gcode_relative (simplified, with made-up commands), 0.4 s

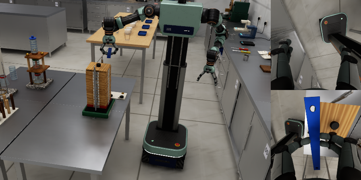R 432 -465 456, 0 0 -100, 24 -97 0, 20, tips 0 -21 129, 12 16 130, -12 16 131. L 128 280 207, 0 0 -100, -27 -96 0, 126, tips 0 75 145, 12 -74 147, -12 -74 147. Base. Camera 2148 51 1085, -88 -16 -45, -20 98 4

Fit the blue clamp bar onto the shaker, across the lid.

T1 G91 G1 X-0.3 Y0.5 Z0.5 A0.0 B0.0 C0.0 S5.2
T2 G91 G1 X-0.8 Y0.1 Z0.1
M100 (base) 34.1 1.9 0.1
